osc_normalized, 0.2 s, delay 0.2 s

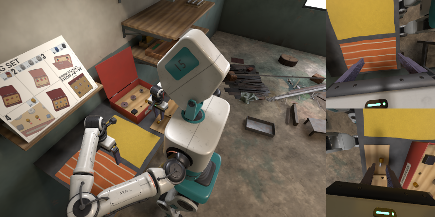R 342 -200 77, -2 -12 -99, 99 -13 0, 40. L 390 249 211, 0 0 -100, -100 0 0, 128. Base. Camera -41 510 1039, 30 -60 -74, -88 -47 3

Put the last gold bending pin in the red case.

[-0.003, 0.017, -0.017, -0.220, 0.026, -0.002, 0.38, 0.000, 0.000, 0.000, 0.000, 0.000, 0.000, -1.00, 0.000, 0.000, 0.000]
